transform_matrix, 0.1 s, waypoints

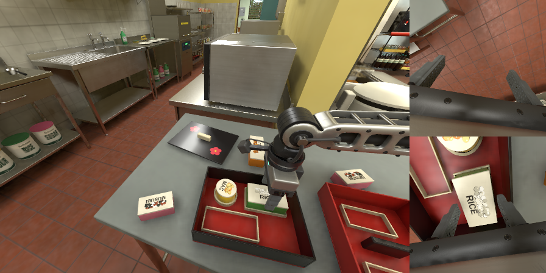R 338 -200 60, 0 0 -100, 95 -30 0, 67. L 360 419 251, 0 0 -100, -43 90 0, 110. Base. Camera 126 -9 430, 78 -8 -62, -10 -99 0
right matrix: 0.298 0.955 -0.004 0.338 0.955 -0.298 -0.001 -0.200 -0.002 -0.003 -1.000 0.060; gripper: 0.067
left matrix: -0.903 -0.430 -0.001 0.360 -0.430 0.903 0.002 0.419 0.000 0.002 -1.000 0.251; gripper: 0.110
base: 0.000 0.000 0.000

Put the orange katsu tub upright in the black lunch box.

right matrix: 0.306 0.952 0.002 0.346 0.952 -0.306 0.000 -0.202 0.000 0.002 -1.000 0.093
left matrix: -0.903 -0.430 -0.001 0.360 -0.430 0.903 0.002 0.420 0.000 0.002 -1.000 0.251
